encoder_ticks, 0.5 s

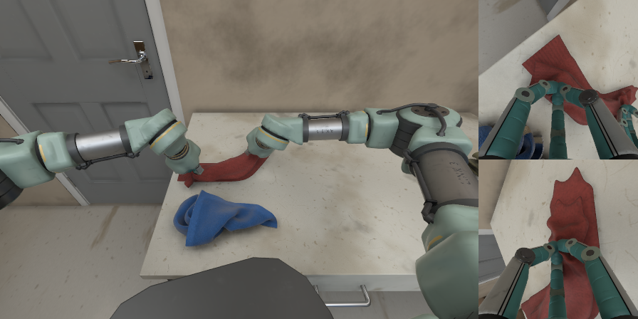R joints 90 43 -100 109 -160 81 58, 631 -219 825, 68 -4 -73, -73 4 -68, 0, tips 0 -6 147, 8 1 147, -7 1 147. L joints 90 19 -92 100 -142 89 40, 578 -1 830, 44 -16 -88, 84 -29 47, 0, tips 0 4 148, 6 -3 146, -6 -4 148. Torso joints 231. Base. Head -15 42. Camera 107 -23 1273, 71 -19 -67, -26 -97 0
3071,2540,906,3285,228,2972,2709,0,0,-6,147,8,1,147,-7,1,147,3070,2263,996,3183,432,3060,2498,0,0,4,148,6,-3,146,-6,-4,148,231,0,0,2048,1877,2526

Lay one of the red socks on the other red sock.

3053,2548,910,3259,230,2940,2701,42,0,24,126,-27,-15,116,28,-16,115,3050,2239,993,3134,427,3037,2488,43,0,-26,126,-25,15,117,28,17,115,231,0,0,2048,1877,2525
